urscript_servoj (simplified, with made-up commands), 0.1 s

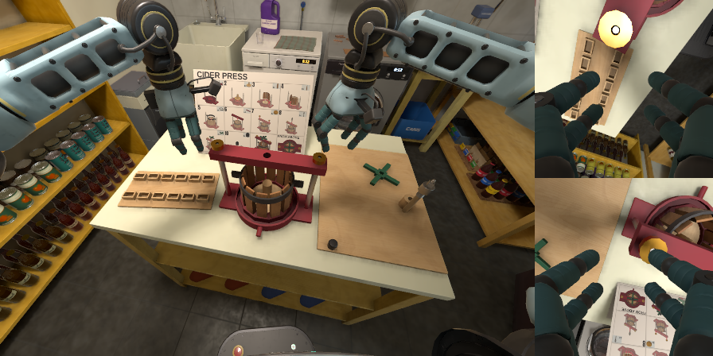R joints 109 44 -93 93 -75 98 135, 491 -189 1115, -1 2 -100, -10 99 2, 44, tips 19 -30 131, 19 30 131, -19 29 131, -19 -30 131. L joints 101 33 -84 83 -83 102 -116, 523 147 1110, 1 0 -100, -97 -22 -1, 43, tips 19 30 131, 19 -30 131, -19 -29 131, -19 29 131. Torso joints 726. Base. Head -4 50. Camera 132 -6 1421, 64 -5 -77, -7 -100 0
right: servoj([1.8991, 0.7678, -1.6257, 1.6309, -1.3036, 1.7154, 2.3515])
right: rq_move(155)
right: set_thumb([0.019, -0.030, 0.131])
right: set_index([0.019, 0.030, 0.131])
right: set_middle([-0.019, 0.029, 0.131])
right: set_ring([-0.019, -0.030, 0.131])
left: servoj([1.7581, 0.5748, -1.4685, 1.4506, -1.4442, 1.7837, -2.0204])
left: rq_move(156)
left: set_thumb([0.019, 0.030, 0.131])
left: set_index([0.019, -0.030, 0.131])
left: set_middle([-0.019, -0.029, 0.131])
left: set_ring([-0.019, 0.029, 0.131])
set_torso([0.726])
set_base([0.000, 0.000, 0.0000])
set_head([-0.0703, 0.8689])

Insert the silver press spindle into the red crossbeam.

right: servoj([1.8584, 0.9756, -1.6216, 1.7228, -1.3662, 1.7268, 1.8025])
right: rq_move(156)
right: set_thumb([0.018, -0.029, 0.132])
left: servoj([1.7855, 0.8567, -1.4839, 1.7145, -1.3932, 1.7962, -1.6212])
set_base([0.000, 0.000, 0.0002])
